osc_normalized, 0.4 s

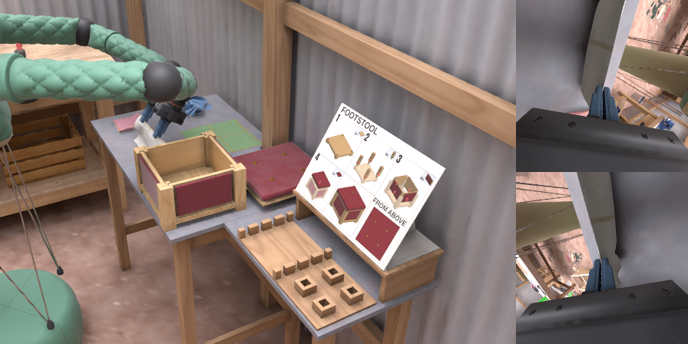R 639 -156 103, -58 1 -82, 82 -1 -58, 2. L 640 -17 104, -58 0 -81, -81 2 58, 2. Base. Camera 43 -1941 1103, 42 74 -53, 87 -49 1

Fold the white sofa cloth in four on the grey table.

[0.162, 0.000, -0.113, 0.000, 0.000, 0.000, 1.00, 0.155, -0.004, -0.113, 0.000, 0.000, 0.000, 0.98, 0.000, 0.000, 0.000]
